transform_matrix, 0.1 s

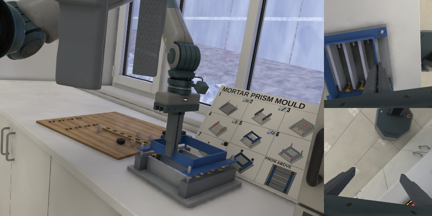R 496 -164 347, 0 0 -100, 0 100 0, 128. L 470 369 96, 1 0 -100, -57 -82 -1, 4. Base. Camera 575 -384 361, -19 96 -19, 97 21 13
right matrix: -1.000 0.000 -0.002 0.496 0.000 1.000 -0.001 -0.164 0.002 -0.001 -1.000 0.347; gripper: 0.128
left matrix: 0.820 -0.572 0.005 0.470 -0.573 -0.820 0.003 0.369 0.003 -0.005 -1.000 0.096; gripper: 0.004
base: 0.000 0.000 0.000

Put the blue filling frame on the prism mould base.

right matrix: -1.000 0.000 -0.001 0.496 0.000 1.000 0.000 -0.164 0.001 0.000 -1.000 0.347
left matrix: 0.820 -0.572 0.010 0.471 -0.572 -0.820 0.008 0.369 0.003 -0.012 -1.000 0.093; gripper: 0.000
